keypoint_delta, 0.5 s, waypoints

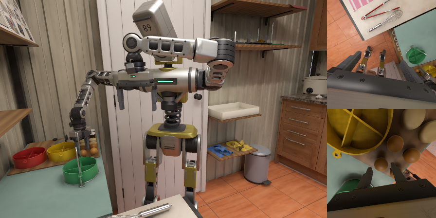R -468 448 947, 0 100 0, 37 0 93, 52. L -94 139 623, 0 100 0, -97 0 24, 110. Base. Camera 503, -1 23 97, 100 3 0

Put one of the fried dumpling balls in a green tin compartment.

R500528500500499499500499500 L500500500 B500500500
